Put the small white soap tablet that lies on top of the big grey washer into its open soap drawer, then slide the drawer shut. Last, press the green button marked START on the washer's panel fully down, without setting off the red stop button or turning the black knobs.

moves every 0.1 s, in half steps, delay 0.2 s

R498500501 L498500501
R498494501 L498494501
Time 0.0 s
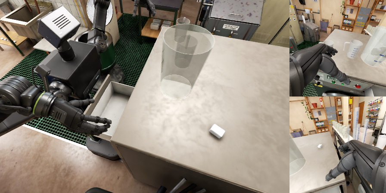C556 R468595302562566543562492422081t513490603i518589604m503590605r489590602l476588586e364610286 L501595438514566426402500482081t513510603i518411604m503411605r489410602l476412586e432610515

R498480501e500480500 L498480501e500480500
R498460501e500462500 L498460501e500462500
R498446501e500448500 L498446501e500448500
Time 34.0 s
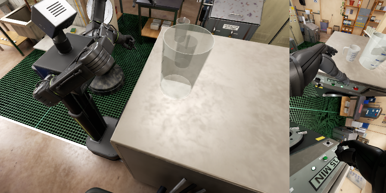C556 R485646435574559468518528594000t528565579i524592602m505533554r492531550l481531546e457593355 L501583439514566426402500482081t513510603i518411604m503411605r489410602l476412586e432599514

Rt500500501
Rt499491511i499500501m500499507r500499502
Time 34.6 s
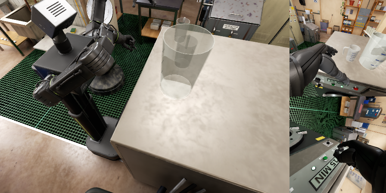C556 R485646435574559468518528594011t525540601i521591603m505537582r492529569l483527556e457593355 L501583439514566426402500482081t513510603i518411604m503411605r489410602l476412586e432599514

Rt492473496r499542510l494550513
Rm500513499r500518499l498532496
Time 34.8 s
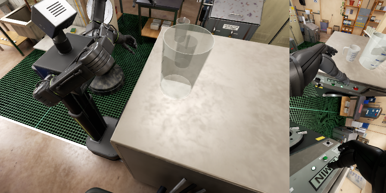C556 R485646435574559468518528594068t517503607i518589604m503577606r490566604l478554591e457593355 L501583439514566426402500482081t513510603i518411604m503411605r489410602l476412586e432599514

Rr500511498l500513495
hold
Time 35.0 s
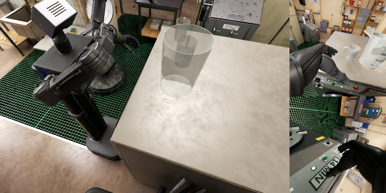C556 R485646435574559468518528594081t513492604i518589604m503587606r489583603l476581589e457593355 L501583439514566426402500482081t513510603i518411604m503411605r489410602l476412586e432599514

hold
hold
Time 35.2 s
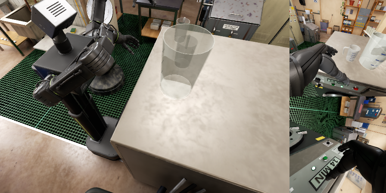C556 R485646435574559468518528594081t513490603i518589604m503590605r489589603l476587586e457593355 L501583439514566426402500482081t513510603i518411604m503411605r489410602l476412586e432599514

Rl500501500
hold
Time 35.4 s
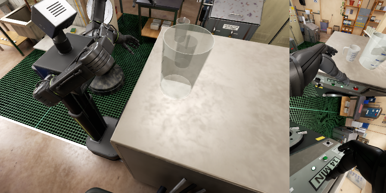C556 R485646435574559468518528594081t513490603i518589604m503590605r489590602l476587586e457593355 L501583439514566426402500482081t513510603i518411604m503411605r489410602l476412586e432599514

hold
hold
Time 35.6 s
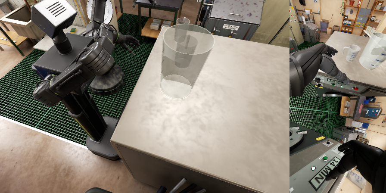C556 R485646435574559468518528594081t513490603i518589604m503590605r489590602l476588586e457593355 L501583439514566426402500482081t513510603i518411604m503411605r489410602l476412586e432599514

hold
hold
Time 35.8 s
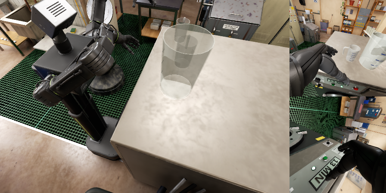C556 R485646435574559468518528594081t513490603i518589604m503590605r489590602l476587586e457593355 L501583439514566426402500482081t513510603i518411604m503411605r489410602l476412586e432599514

hold
hold
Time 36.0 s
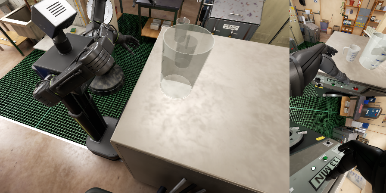C556 R485646435574559468518528594081t513490603i518589604m503590605r489590602l476587586e457593355 L501583439514566426402500482081t513510603i518411604m503411605r489410602l476412586e432599514

hold
hold
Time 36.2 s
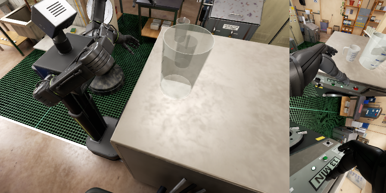C556 R485646435574559468518528594081t513490603i518589604m503590605r489590602l476587586e457593355 L501583439514566426402500482081t513510603i518411604m503411605r489410602l476412586e432599514

hold
hold
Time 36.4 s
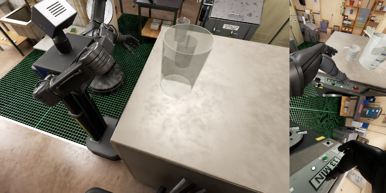C556 R485646435574559468518528594081t513490603i518589604m503590605r489590602l476587586e457593355 L501583439514566426402500482081t513510603i518411604m503411605r489410602l476412586e432599514

hold
hold
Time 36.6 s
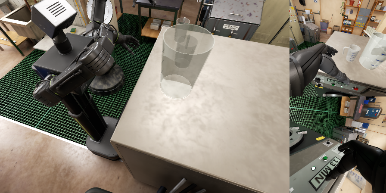C556 R485646435574559468518528594081t513490603i518589604m503590605r489590602l476587586e457593355 L501583439514566426402500482081t513510603i518411604m503411605r489410602l476412586e432599514

hold
hold
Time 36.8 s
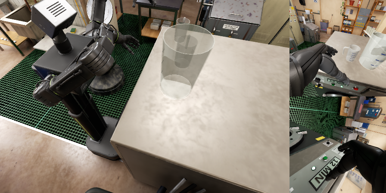C556 R485646435574559468518528594081t513490603i518589604m503590605r489590602l476587586e457593355 L501583439514566426402500482081t513510603i518411604m503411605r489410602l476412586e432599514

hold
hold
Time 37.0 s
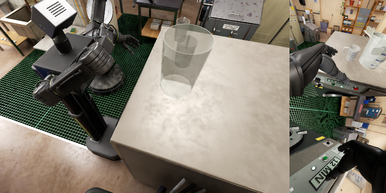C556 R485646435574559468518528594081t513490603i518589604m503590605r489590602l476587586e457593355 L501583439514566426402500482081t513510603i518411604m503411605r489410602l476412586e432599514

hold
hold
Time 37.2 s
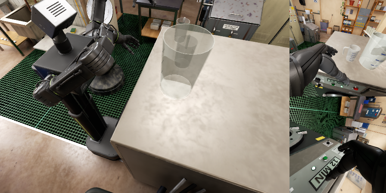C556 R485646435574559468518528594081t513490603i518589604m503590605r489590602l476587586e457593355 L501583439514566426402500482081t513510603i518411604m503411605r489410602l476412586e432599514

hold
hold
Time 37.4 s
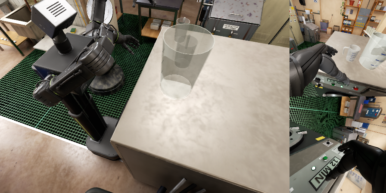C556 R485646435574559468518528594081t513490603i518589604m503590605r489590602l476587586e457593355 L501583439514566426402500482081t513510603i518411604m503411605r489410602l476412586e432599514

hold
hold
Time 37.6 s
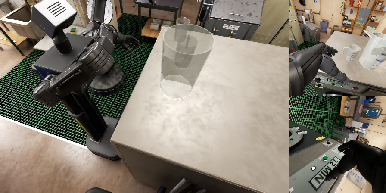C556 R485646435574559468518528594081t513490603i518589604m503590605r489590602l476587586e457593355 L501583439514566426402500482081t513510603i518411604m503411605r489410602l476412586e432599514

hold
hold
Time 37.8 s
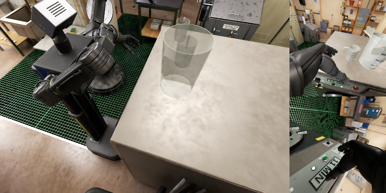C556 R485646435574559468518528594081t513490603i518589604m503590605r489590602l476587586e457593355 L501583439514566426402500482081t513510603i518411604m503411605r489410602l476412586e432599514

hold
hold
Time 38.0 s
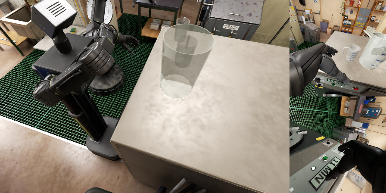C556 R485646435574559468518528594081t513490603i518589604m503590605r489590602l476587586e457593355 L501583439514566426402500482081t513510603i518411604m503411605r489410602l476412586e432599514

hold
hold
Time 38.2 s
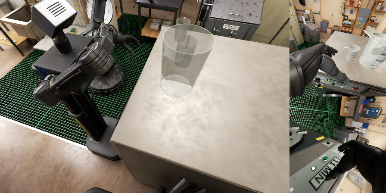C556 R485646435574559468518528594081t513490603i518589604m503590605r489590602l476587586e457593355 L501583439514566426402500482081t513510603i518411604m503411605r489410602l476412586e432599514

hold
hold
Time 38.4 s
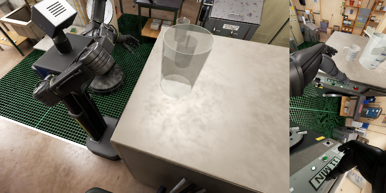C556 R485646435574559468518528594081t513490603i518589604m503590605r489590602l476587586e457593355 L501583439514566426402500482081t513510603i518411604m503411605r489410602l476412586e432599514

hold
hold
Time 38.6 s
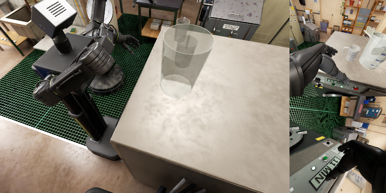C556 R485646435574559468518528594081t513490603i518589604m503590605r489590602l476587586e457593355 L501583439514566426402500482081t513510603i518411604m503411605r489410602l476412586e432599514

hold
hold
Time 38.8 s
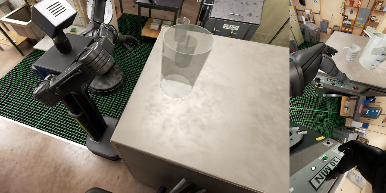C556 R485646435574559468518528594081t513490603i518589604m503590605r489590602l476587586e457593355 L501583439514566426402500482081t513510603i518411604m503411605r489410602l476412586e432599514

hold
hold
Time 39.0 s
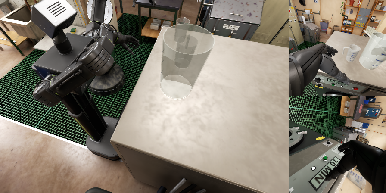C556 R485646435574559468518528594081t513490603i518589604m503590605r489590602l476587586e457593355 L501583439514566426402500482081t513510603i518411604m503411605r489410602l476412586e432599514

hold
hold
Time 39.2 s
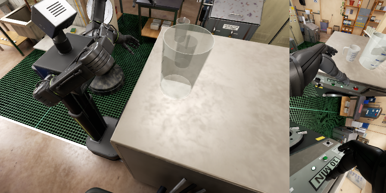C556 R485646435574559468518528594081t513490603i518589604m503590605r489590602l476587586e457593355 L501583439514566426402500482081t513510603i518411604m503411605r489410602l476412586e432599514

hold
hold
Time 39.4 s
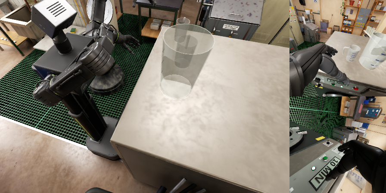C556 R485646435574559468518528594081t513490603i518589604m503590605r489590602l476587586e457593355 L501583439514566426402500482081t513510603i518411604m503411605r489410602l476412586e432599514

done
